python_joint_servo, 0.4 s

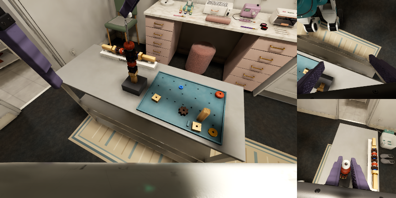R joints 110 16 -85 67 -64 67 -17, 576 70 1129, 22 63 -75, 94 -33 0, 23. L joints 144 63 -105 122 128 -106 67, 300 270 1084, 0 0 -100, -11 99 0, 128. Torso joints 300. Camera 142 0 1258, 57 0 -82, 0 -100 0
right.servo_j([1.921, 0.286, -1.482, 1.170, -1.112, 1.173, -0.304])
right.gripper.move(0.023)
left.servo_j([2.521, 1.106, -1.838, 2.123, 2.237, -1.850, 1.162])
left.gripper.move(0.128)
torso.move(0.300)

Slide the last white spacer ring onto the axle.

right.servo_j([1.908, 0.251, -1.487, 1.132, -1.126, 1.149, -0.309])
right.gripper.move(0.000)
left.servo_j([2.520, 1.108, -1.838, 2.123, 2.237, -1.850, 1.160])
